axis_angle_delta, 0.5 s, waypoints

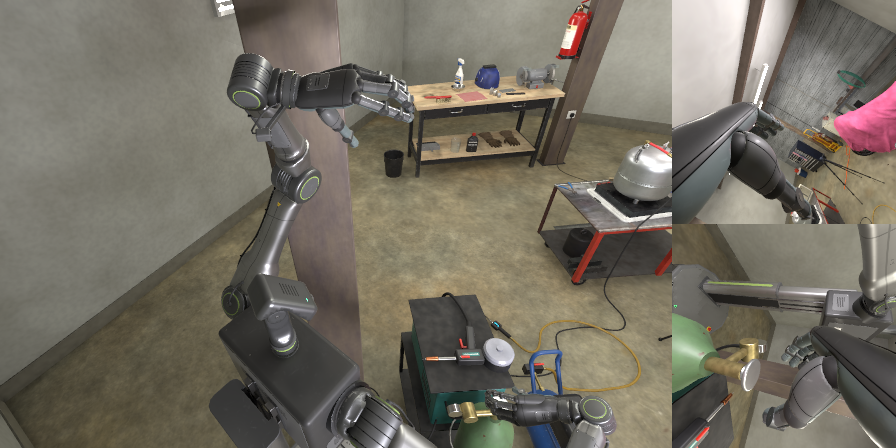R 492 -454 285, 34 75 -57, -91 42 0, 82, tips 18 6 148, 25 106 149, 5 106 149, -15 106 145, -33 108 129. L 334 -86 1157, 62 -35 -71, -19 81 -56, 114, tips 18 13 147, 25 -124 148, 5 -125 149, -15 -125 145, -33 -123 122. Camera -160 -477 1447, 52 57 -64, 68 -73 -9

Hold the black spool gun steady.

right position: 0.0 0.0 0.0; gripper: 3.4; thumb: 4.5 11.9 -6.0; index: 0.6 5.9 -2.8; middle: 0.1 7.4 -2.6; ring: -0.6 6.0 -2.2; little: -1.4 3.6 -2.5
left position: 0.0 0.0 0.0
